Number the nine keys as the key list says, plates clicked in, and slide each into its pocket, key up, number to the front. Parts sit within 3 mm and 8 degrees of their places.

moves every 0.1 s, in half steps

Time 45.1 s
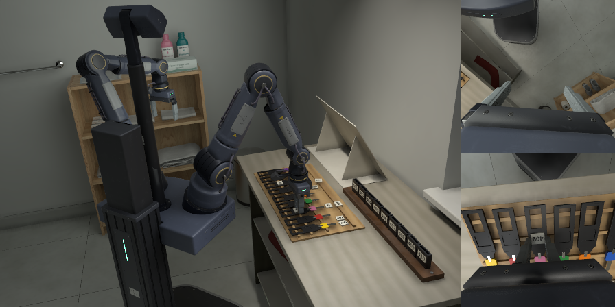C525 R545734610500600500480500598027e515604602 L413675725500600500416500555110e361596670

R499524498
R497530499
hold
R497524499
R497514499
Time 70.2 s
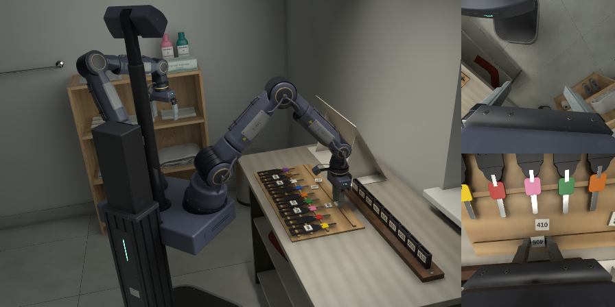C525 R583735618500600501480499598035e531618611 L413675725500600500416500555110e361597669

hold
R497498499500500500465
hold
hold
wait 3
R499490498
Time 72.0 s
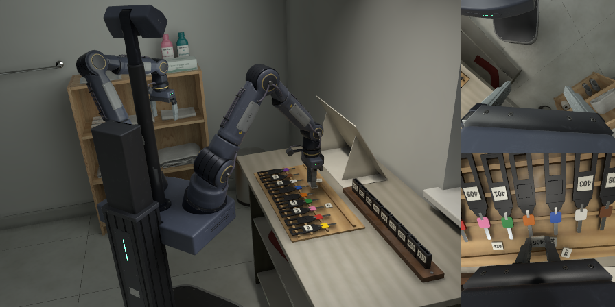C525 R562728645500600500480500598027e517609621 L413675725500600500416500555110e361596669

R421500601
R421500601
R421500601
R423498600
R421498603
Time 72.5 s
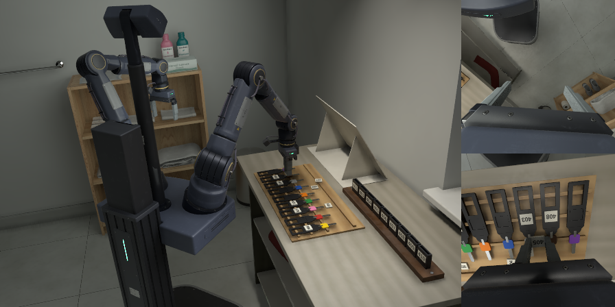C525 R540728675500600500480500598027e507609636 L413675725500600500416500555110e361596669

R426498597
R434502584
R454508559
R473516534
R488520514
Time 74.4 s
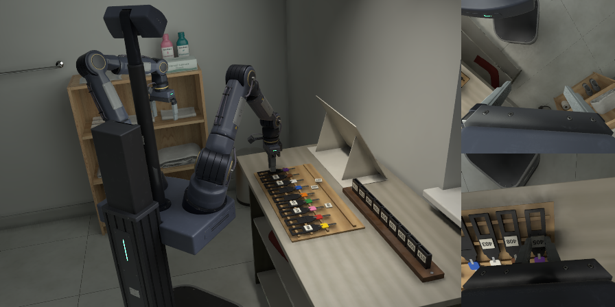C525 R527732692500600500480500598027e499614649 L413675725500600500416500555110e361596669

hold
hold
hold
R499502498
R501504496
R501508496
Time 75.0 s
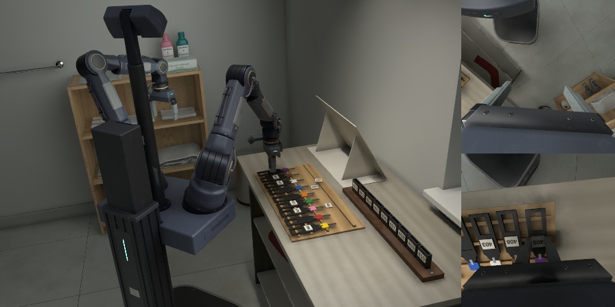C525 R527733692500600500480500598027e500614649 L413675725500600500416500555110e361596669

R499510496
hold
R499502498
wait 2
R499496498
R499490498
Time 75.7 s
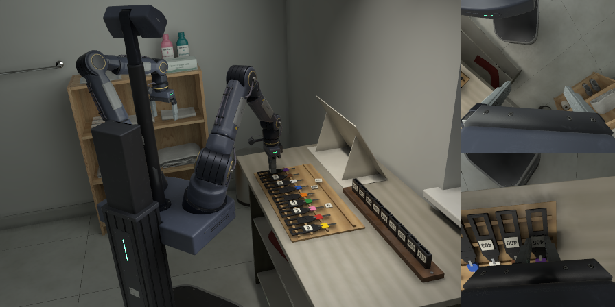C525 R527734692500600500480500598027e500615650 L413675725500600500416500555110e361596669

R497490499
R498494501
R498500501
R500504500
R499508498
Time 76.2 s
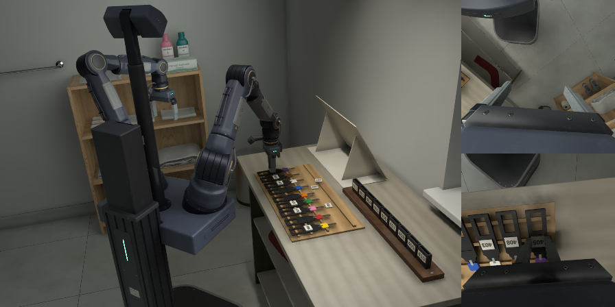C525 R527733692500600500480500598027e499615649 L413675725500600500416500555110e361596669

R499508498
hold
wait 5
R499510498
R499518498
R499526498
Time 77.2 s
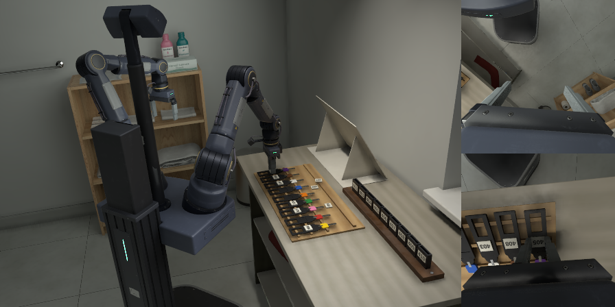C525 R527735692500600501480499598027e500615650 L413675725500600500416500555110e361596669

R499530498
hold
R499526498
R499514498
R499504498
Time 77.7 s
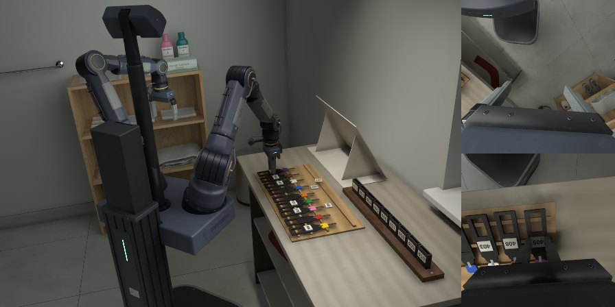C525 R527735692500600500480500598027e500616650 L412675725500600500416500555110e361596670

R499500498
hold
hold
hold
R499500498500498500510
R499500498500498500504
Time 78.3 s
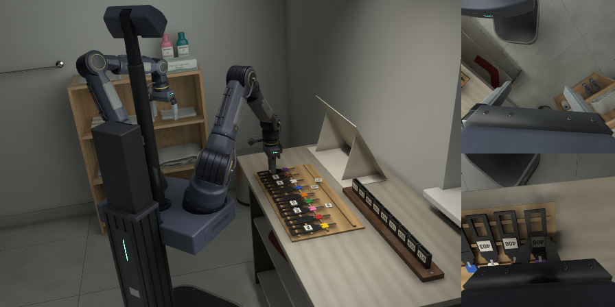C525 R527735692500600500480500598027e500615650 L413675725500600500416500555110e361596669

R499500498500500500500
hold
hold
hold
R499498498
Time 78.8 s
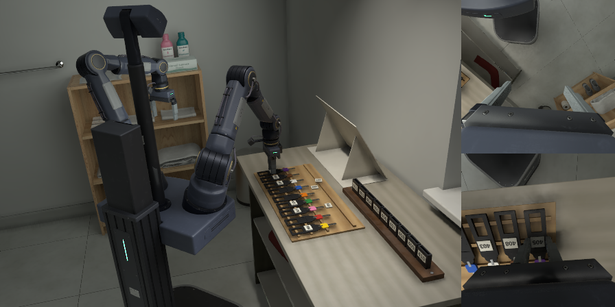C525 R527735692500600500480500598031e500615650 L413675725500600500416500555110e361596669

R499488498
R501474497
R509464489
R522466478500502500500
R542478459500504500500
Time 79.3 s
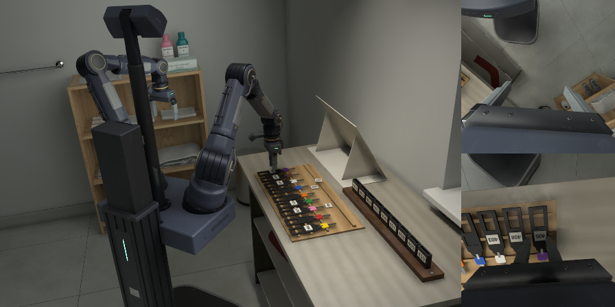C525 R529729690500600500480500598031e499612646 L413675725500600500416500555110e361596669

R561492443500506500500
R577500427500508500500
R586500420500508500500
R589498417500508500500
R586498420499506498500
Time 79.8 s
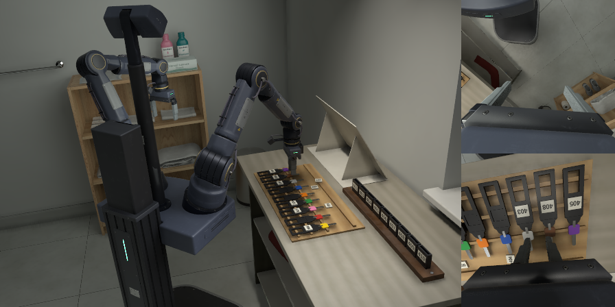C525 R549728672499600500487500599031e510611636 L413675725500600500416500555110e361596669

R582500421499506498500
R576504428500508500500
R558510444500506500500
R538518463
R519518481
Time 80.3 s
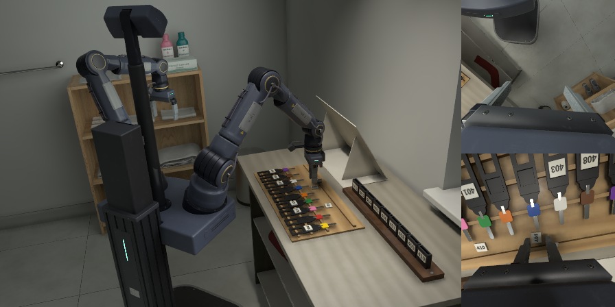C525 R566730655500600500491500600031e519614629 L413675725500600500416500555110e361596669

R506514494500502500500
hold
R498502501
hold
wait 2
R497502499
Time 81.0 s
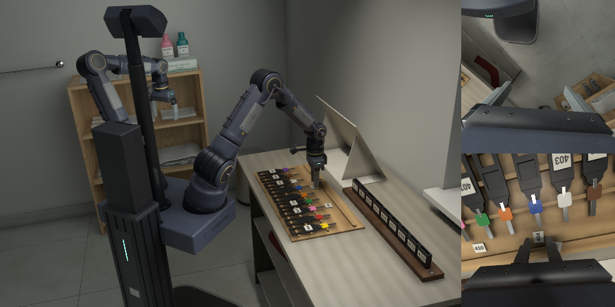C525 R567732655500600500492500600031e521616630 L413675725500600500416500555110e361596669

R496508499
R496516501
R498522501499500498500
R499518498
R499512498
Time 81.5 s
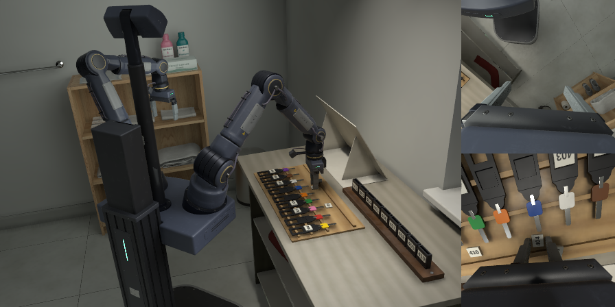C525 R567736655500600500492500600031e522618632 L413675725500600500416500555110e361596669

hold
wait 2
R499498498500500500469
hold
hold
R497500499
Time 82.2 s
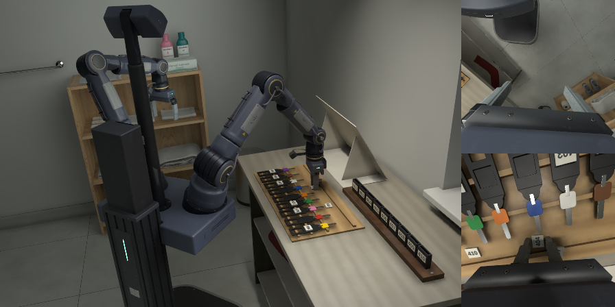C525 R567737655500600500492500600031e522618632 L413675725500600500416500555110e361596669

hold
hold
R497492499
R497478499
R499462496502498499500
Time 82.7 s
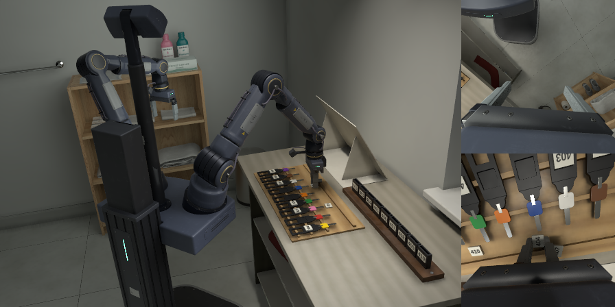C525 R567734655500600500492500600023e522617631 L413675725500600500416500555110e361596669

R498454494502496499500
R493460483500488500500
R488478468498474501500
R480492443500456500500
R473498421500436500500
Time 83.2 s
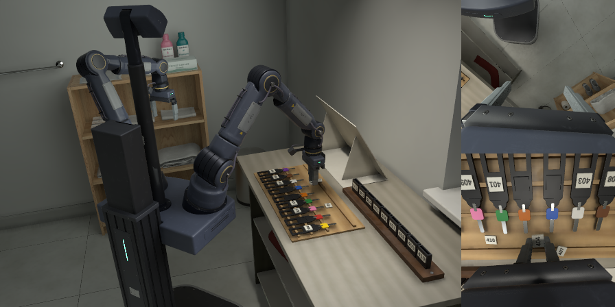C525 R564728646501600500467500595024e519611623 L413675725500600500416500555110e361596669

R466498400500420500500
R462498388498412501500
R460498381498404501500
R457500377500400500500
R458500381500404500500
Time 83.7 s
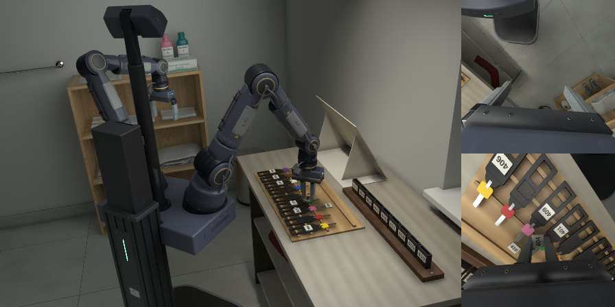C525 R553728616500600501408500538023e515604600 L413675725500600500416500555110e361596669

R460498389498410501500
R466500406498422501500
R474502424498436501500
R481508447500456500500
R488516470500476500500
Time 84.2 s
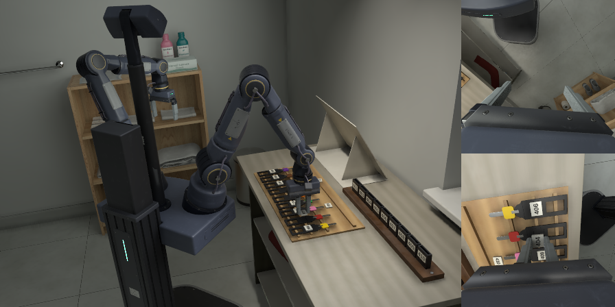C525 R546729596500600500402500483023e509602588 L413675725500600500416500555110e361596670

R496520487500490500500
R499518496
R499510498
hold
hold
R498500501
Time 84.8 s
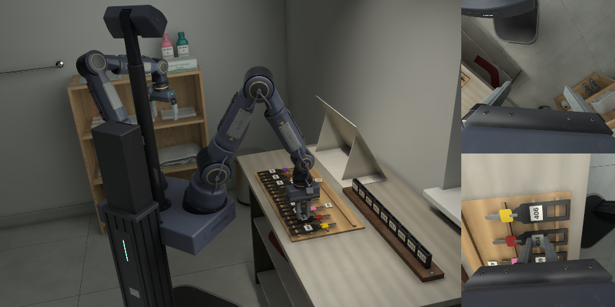C525 R546732595500600500402500480023e512603588 L413675725500600500416500555110e361596670

hold
hold
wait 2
R500502500
R498504501
R498508501
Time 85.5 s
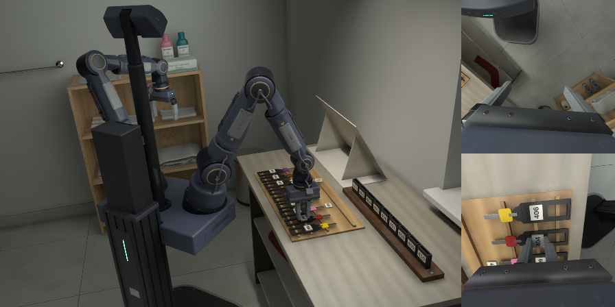C525 R546733595500600500402500480023e513604589 L413675725500600500416500555110e361596670

R497508499
R499506498
hold
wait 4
R498510501
R498518501
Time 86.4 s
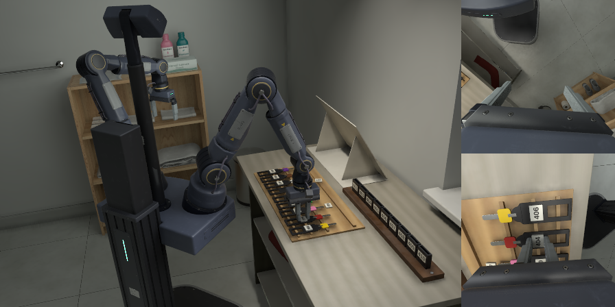C525 R546734595500600500402500480023e514604589 L413675725500600500416500555110e361596670

R497526499
R497532499
hold
R500524500
R500514500
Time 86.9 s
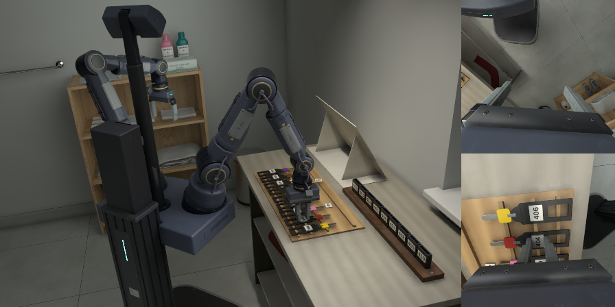C525 R546735595500600500402500480023e515605589 L412675725500600500416500555110e361596670

R500502500
R497500499
R497500499
hold
hold
R498500501500498500510
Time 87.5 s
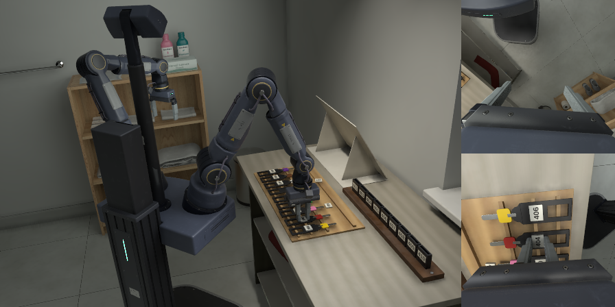C525 R546735595500600500402500480023e514605589 L413675725500600500416500555110e361597669

R498500501500498500505
R499500498500500500500
R499500498
hold
hold
R498496501
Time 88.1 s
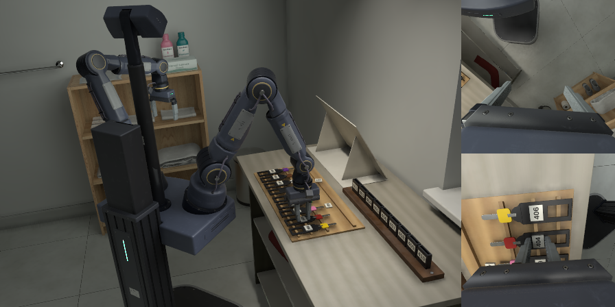C525 R546735595500600500402500480028e515605589 L413675725500600500416500555110e361596670

R500484500
R503470501
R514466512
R530470528500502500500
R556482549500506500500
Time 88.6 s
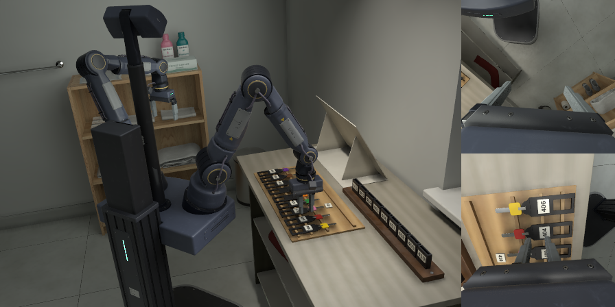C525 R551728599500600500402500481028e511602589 L413675725500600500416500555110e361596670

R576494566500506500500
R588500579500506500500
R586502578500508500500
R569510564
R547518542502504499500
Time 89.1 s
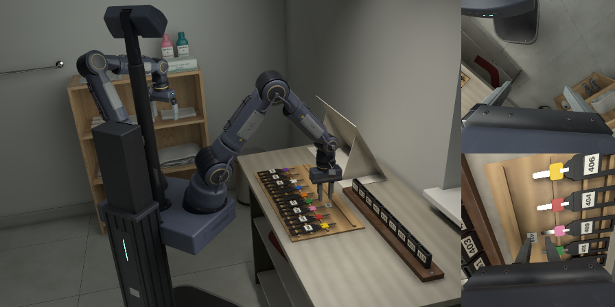C525 R572729618500600500401499486028e523610599 L413675725500600500416500555110e361596669

R526518523
R508514506
R498508501499500498500
hold
hold
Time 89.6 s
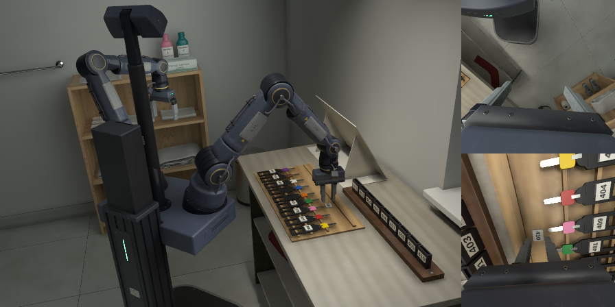C525 R574732620500600500401500487028e527613601 L413675725500600500416500555110e361596669

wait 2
R499502498
R499508498
R497516499
R497522499
R497518499
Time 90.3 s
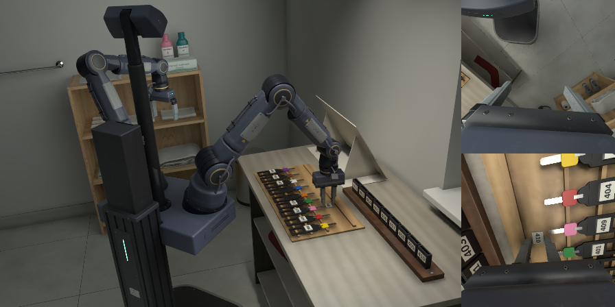C525 R574735620500600500401500487028e529615602 L413675725500600500416500555110e361596669

R498512501
R498504501
hold
R499498498
hold
R499498498500502500472
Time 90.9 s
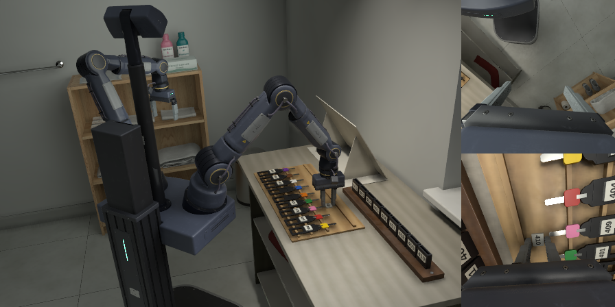C525 R574737620500600500401500487028e530616602 L413675725500600500416500555110e361596669

hold
hold
hold
hold
hold
R498496501
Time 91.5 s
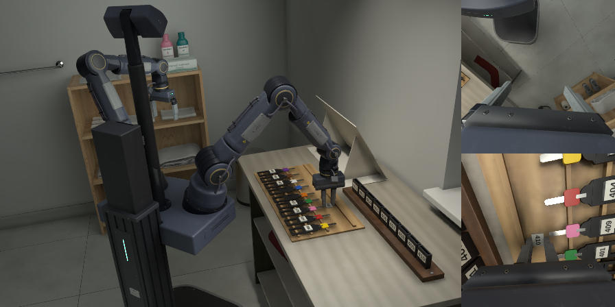C525 R574737620500600500401500488023e530616603 L413675725500600500416500555110e361596669

R498484501
R497468499
R496456499500502500500
R494454500500508500500
R489468504500524500500
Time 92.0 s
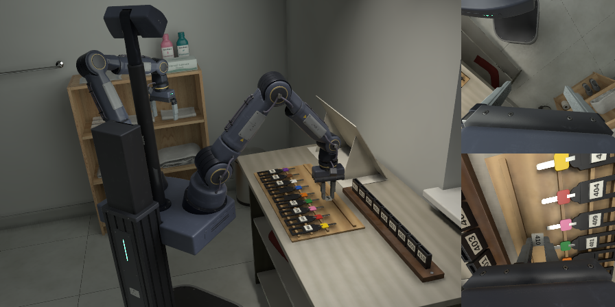C525 R573728620500600500400500492023e525612601 L413675725500600500416500555110e361596669

R483486505500542500500
R474498510500564500500e484488522
R466498513502582499500e481486527
R459498515502596499500
R457498516500602500500
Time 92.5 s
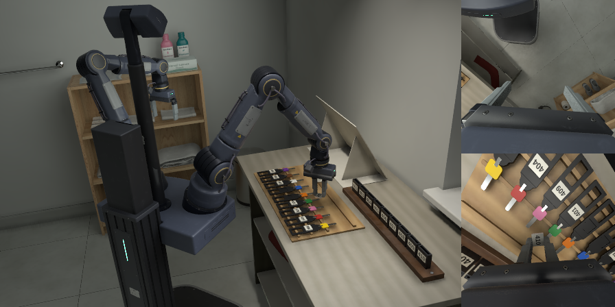C525 R565728624501600500419500559023e520608606 L413675725500600500416500555110e361596670

R459500515501602502500
R459500517501602502500
R457498518500604500500
R455498518500606500500
R457498516500606500500
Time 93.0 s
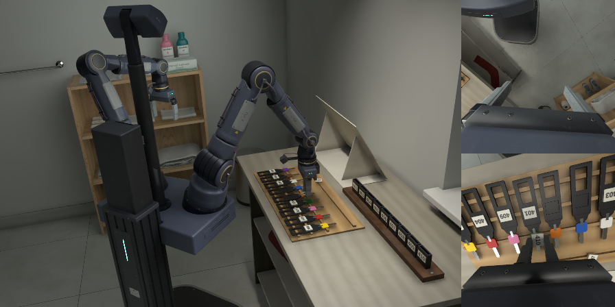C525 R554728628500600500501500600023e513604613 L413675725500600500416500555110e361596669

R459500515500602500500
R459500515500602500500
R459500515500604500500
R459498515500604500500
R461498515500596500500
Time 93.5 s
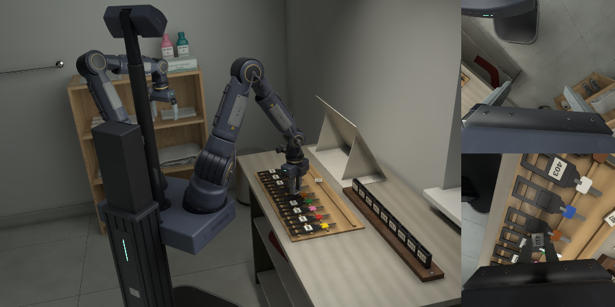C525 R544728633500600500581500559023e505602623 L413675725500600500416500555110e361596669

R468500512500578500500
R474504510502562499500
R485512505502540499500
R490520501500522500500
R496520499500510500500
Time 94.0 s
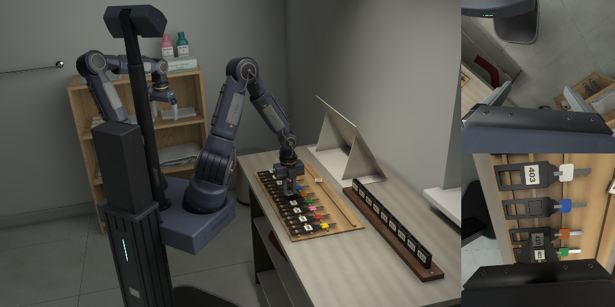C525 R539731635500600500598500521023e501603630 L413675725500600500416500555110e361596669

R498514501
R499506498
R499502498
hold
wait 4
R499502498
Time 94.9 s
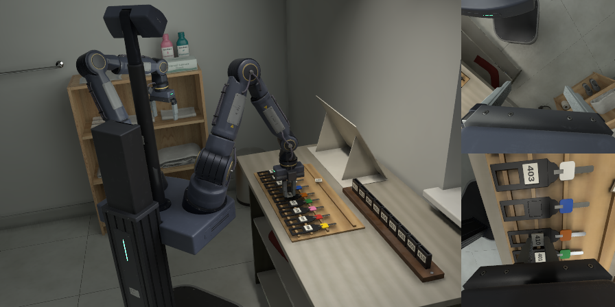C525 R539732635500600500598500520023e502604631 L413675725500600500416500555110e361596669

R501506497
R501508497
R499510498
hold
hold
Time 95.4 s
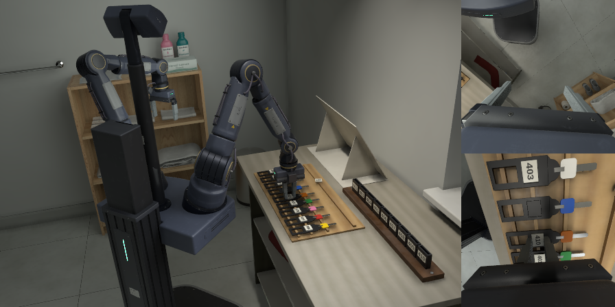C525 R539734635500600500598500520023e504605632 L413675725500600500416500555110e361596669

hold
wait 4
R499508498
R499516498
R499526498
R499532498
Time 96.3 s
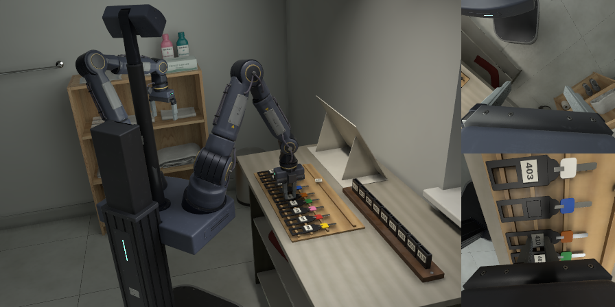C525 R539735635500600500598500520023e505606632 L412675725500600500416500555110e361596670

hold
R499528498
R499516498
R497504499
R498502501
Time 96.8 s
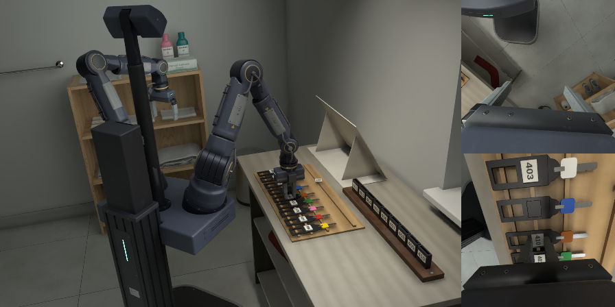C525 R539735635500600500598500520023e504606632 L413675725500600500416500555110e361596670

R499500503
R497500505
R498500507
hold
R498500501
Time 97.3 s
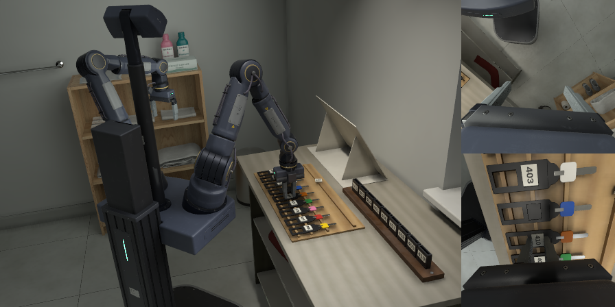C525 R539735636500600500598500520023e504606633 L413675725500600500416500555110e361596669

hold
hold
R497500499500500500512
hold
R499500498
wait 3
R499498498
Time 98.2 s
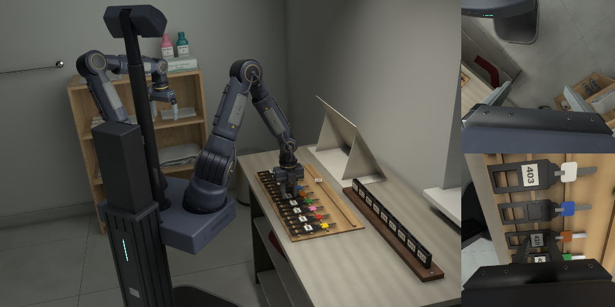C525 R539735636500600500598500520035e504606633 L413675725500600500416500555110e361596669

R499486498
R501474502
R509466510500502500500
R526468521500506500500
R548480539500512500500
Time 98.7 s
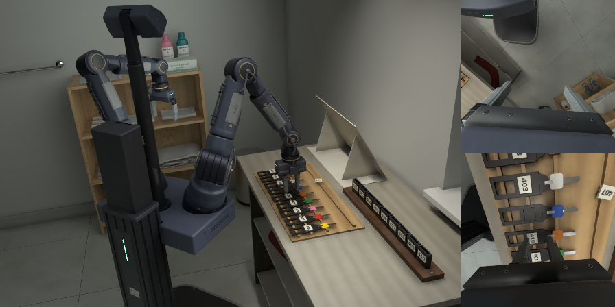C525 R542728639500600500598500517035e500604633 L413675725500600500416500555110e361596669

R569492558500518500500
R583498570500520500500
R589500576500522500500
R586500573502522499500
R581502569502522499500
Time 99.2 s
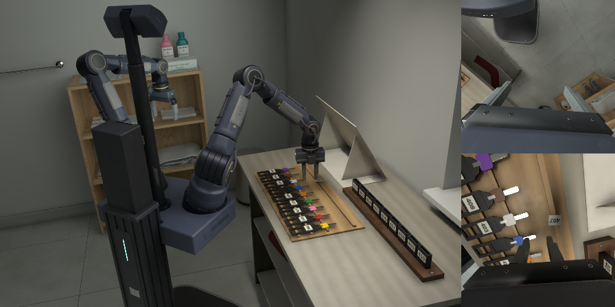C525 R563728656500600499600500500035e506616647 L413675725500600500416500555110e361596669

R563506553502516499500
R543512535502510499500
R522512516
R508508504499502498500
R500504500
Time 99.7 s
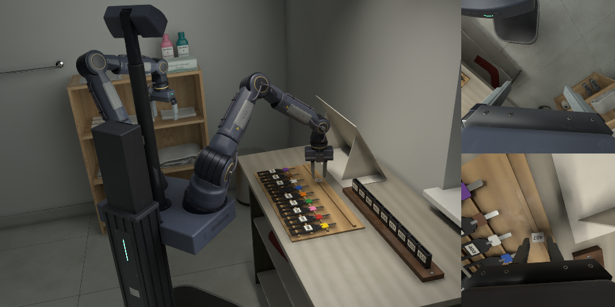C525 R573731665500600499600500491035e511625652 L413675725500600500416500555110e361596669

hold
hold
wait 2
R497502499
R497508499503500501500
R499516498e504512507
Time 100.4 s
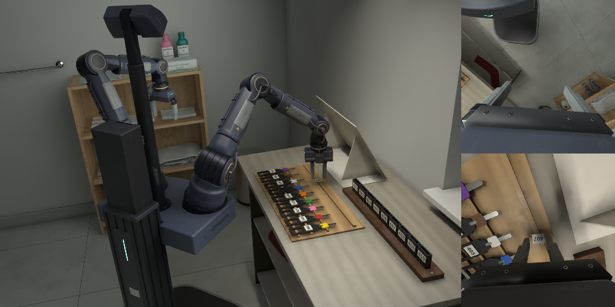C525 R573732665500600501600500491035e512625653 L413675725500600500416500555110e361596669

R499520496500502500500
R499518498
R499512498
R499506498
hold
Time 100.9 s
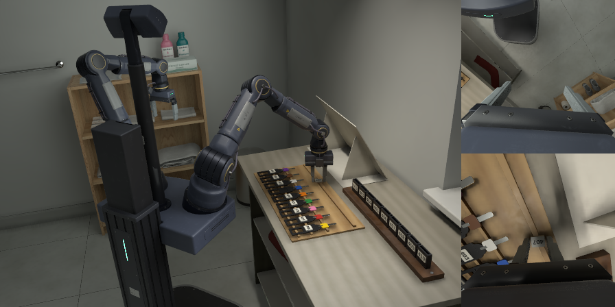C525 R573736665500600500600500490035e513628654 L413675725500600500416500555110e361596669

hold
hold
R499498498502500499465
hold
R499498498500500500500
hold
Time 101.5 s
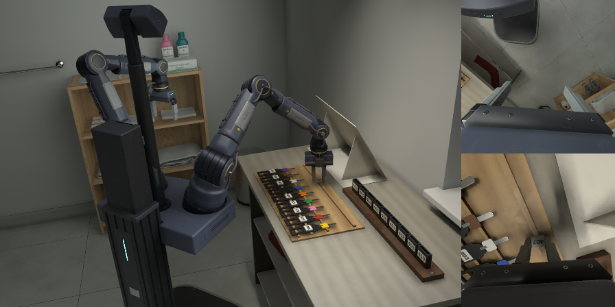C525 R573736665500600500600500490027e513628654 L413675725500600500416500555110e361596669

hold
hold
R497490499
R497476499
R497466499500498500500
R495462497500492500500
